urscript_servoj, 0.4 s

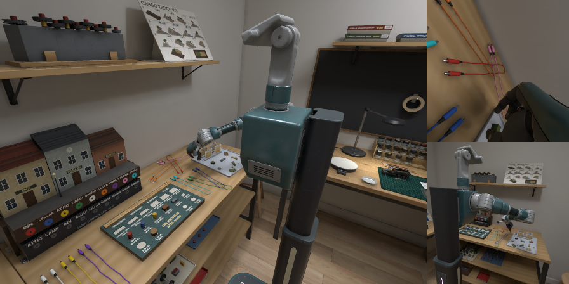R joints 62 55 -88 102 23 -67 52, 571 -274 66, 5 -43 -90, 99 11 0, 17, tips 15 25 124, 16 69 126, 6 44 74, -10 40 66, -21 39 60. Torso joints 745. Base. Camera -118 651 680, 48 -78 -40, -85 -53 2
servoj([1.0902, 0.9658, -1.5387, 1.7878, 0.4021, -1.1626, 0.9010])
rq_move(210)
set_thumb([0.015, 0.025, 0.124])
set_index([0.016, 0.069, 0.126])
set_middle([0.006, 0.044, 0.074])
set_ring([-0.010, 0.040, 0.066])
set_little([-0.021, 0.039, 0.060])
set_torso([0.745])
set_base([0.000, 0.000, 0.0000])

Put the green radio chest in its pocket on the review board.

servoj([1.1105, 1.0225, -1.5560, 1.6427, 0.4345, -0.9846, 0.7824])
rq_move(211)
set_thumb([0.015, 0.024, 0.124])
set_index([0.015, 0.069, 0.126])
set_ring([-0.010, 0.040, 0.065])
set_little([-0.022, 0.039, 0.059])
